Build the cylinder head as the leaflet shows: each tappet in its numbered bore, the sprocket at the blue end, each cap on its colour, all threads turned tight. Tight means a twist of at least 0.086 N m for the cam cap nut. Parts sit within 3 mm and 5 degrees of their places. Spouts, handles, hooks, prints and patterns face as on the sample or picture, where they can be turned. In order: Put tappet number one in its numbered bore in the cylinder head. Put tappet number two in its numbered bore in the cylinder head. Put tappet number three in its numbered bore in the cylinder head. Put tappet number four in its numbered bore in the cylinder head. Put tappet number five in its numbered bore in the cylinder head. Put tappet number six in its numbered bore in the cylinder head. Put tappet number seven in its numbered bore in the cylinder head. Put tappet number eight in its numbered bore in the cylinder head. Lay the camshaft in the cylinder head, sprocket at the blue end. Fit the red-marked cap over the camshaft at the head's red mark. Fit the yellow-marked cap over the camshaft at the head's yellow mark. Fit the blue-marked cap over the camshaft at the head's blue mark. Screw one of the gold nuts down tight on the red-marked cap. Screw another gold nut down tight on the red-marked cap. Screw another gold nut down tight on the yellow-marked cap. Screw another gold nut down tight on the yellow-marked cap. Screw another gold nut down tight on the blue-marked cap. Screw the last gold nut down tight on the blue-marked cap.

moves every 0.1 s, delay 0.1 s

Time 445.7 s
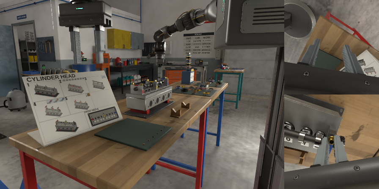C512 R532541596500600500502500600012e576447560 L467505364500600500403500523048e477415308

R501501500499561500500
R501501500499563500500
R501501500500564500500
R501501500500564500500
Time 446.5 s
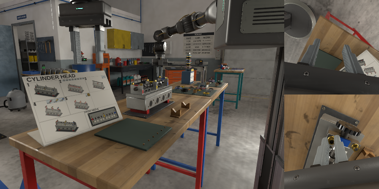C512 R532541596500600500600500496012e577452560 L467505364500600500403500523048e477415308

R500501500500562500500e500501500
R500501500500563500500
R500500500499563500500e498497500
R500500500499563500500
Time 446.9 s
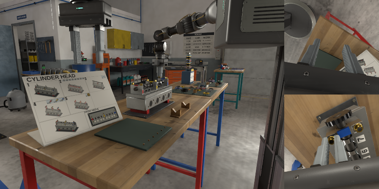C512 R532541596500600500565500424012e577453560 L467505364500600500403500523048e477414308

R500500500500563500500
R500500500500563500500e501501500
R500500500500562500500
R500500500500562500500e498497501
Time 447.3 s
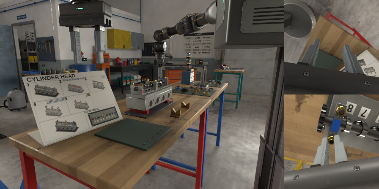C512 R532541596500600500488500401012e577454560 L467505364500600500403500523048e477415308

R500500500500563500500
R500500500500563500500e500496499
R500500501500563501500
R500500501500559501500
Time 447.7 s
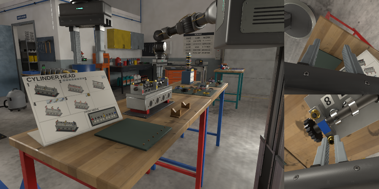C512 R532541596500600500419500442012e577453560 L467505364500600500403500523048e477414308

R500500501500540500500
R500500501500518500500
hold
hold
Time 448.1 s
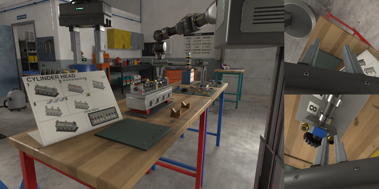C512 R532541596500600500401500484012e577454560 L467505364500600500403500523048e477414308

R500500501500500500510
hold
hold
hold
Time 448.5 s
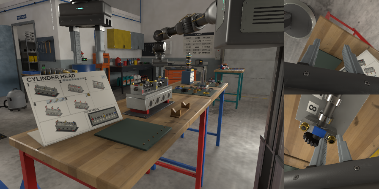C512 R532541596500600500401500484022e577454560 L467505364500600500403500523048e477414308

R501500499500495500500
R501500499500475500500
R500500499500453500500
R500499500500438500500e499492500
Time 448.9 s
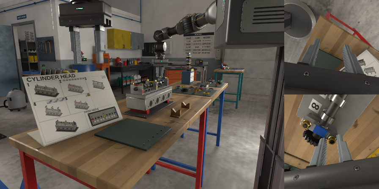C512 R532541596500600500406500466022e577454560 L467505364500600500403500523048e477414308

R500499500500435500500
R500499500500433500500
R500500500500434500500
R500500500500434500500
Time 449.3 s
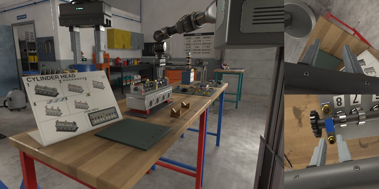C512 R532541596500600500465500407022e577452560 L467505364500600500403500523048e477415308

R500500500501434500500e500492500
R499500500501434500500
R500500499500433500500
R500500499500433500500
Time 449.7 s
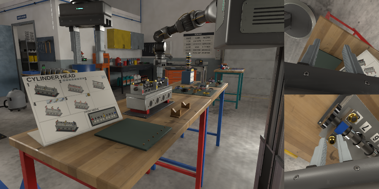C512 R532541596500600500548500413022e576449560 L467505364500600500403500523048e477415308

R500500500500434500500
R500499500500434500500
R500499500500434500500e499498500
R500500500500434500500e501503502
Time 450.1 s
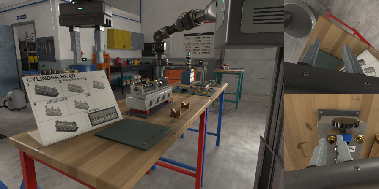C512 R532541596500600500598500481022e575447560 L467505364500600500403500523048e477415308

R501500500500434500500
R501500500501433500500
R500499500500434501500e501500500
R500500500500433500500
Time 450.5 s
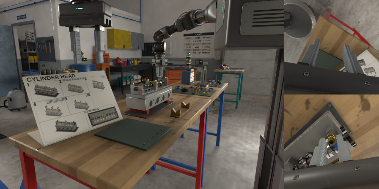C512 R532541596500600500577500563022e576447560 L467505364500600500403500523048e478415308

R501500500500434500500e500502499
R500500500501433500500
R500500500500435500500e501501501
R500499500500434500500
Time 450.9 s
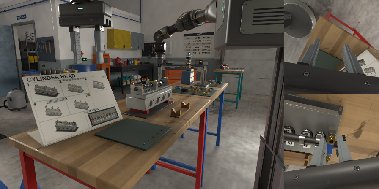C512 R532541596500600500501500600022e576447560 L467505364500600500403500523048e477415308

R500500499500437500500
R500499500500458500500
R500500499500480500500
hold
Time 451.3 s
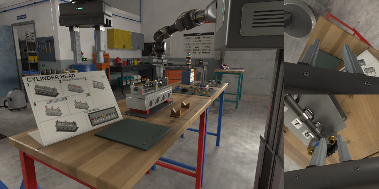C512 R532541596500600500437500578022e576446560 L467505364500600500403500523048e478415308

hold
hold
R501500500500501500478
hold
R500500500
